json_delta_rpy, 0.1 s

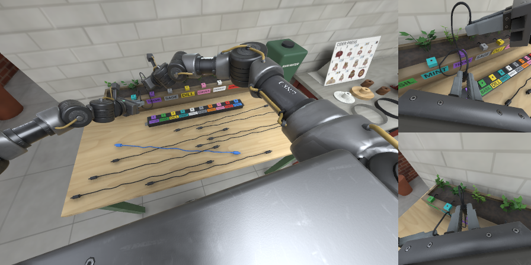R 773 47 209, 73 44 -52, 54 -84 5, 12. L 694 111 151, 67 -50 -55, -63 -77 -6, 12. Base. Camera 118 -21 631, 53 -17 -83, -31 -95 0

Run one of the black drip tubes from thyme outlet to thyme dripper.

{"right": {"position": {"x": 6.4, "y": -2.0, "z": -14.7}, "rotation": {"roll": 1.8, "pitch": -1.0, "yaw": -0.9}, "grip": 0.00}, "left": {"position": {"x": -2.7, "y": -5.5, "z": -21.1}, "rotation": {"roll": -2.5, "pitch": -1.1, "yaw": 1.4}, "grip": 0.00}}
